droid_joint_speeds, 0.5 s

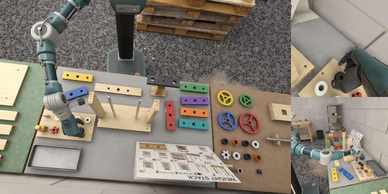R joints 76 39 -81 54 89 -45 6, 740 -234 61, -3 21 -98, 99 15 0, 28, tips 15 17 124, 15 77 126, 7 43 74, -10 41 66, -21 39 60. Torso joints 597. Base. Camera 879 3 933, -34 12 -93, 6 99 10

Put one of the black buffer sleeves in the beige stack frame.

[0.01, 0.14, -0.10, 0.26, -0.44, 0.13, 1.02, 0.69, 0.000, 0.000, 0.000, 0.000, 0.000, 0.000, 0.000, 0.000, 0.000, 0.000, 0.000, 0.000, 0.000, 0.000, 0.000, 0.000, 0.000, 0.000, 0.000]
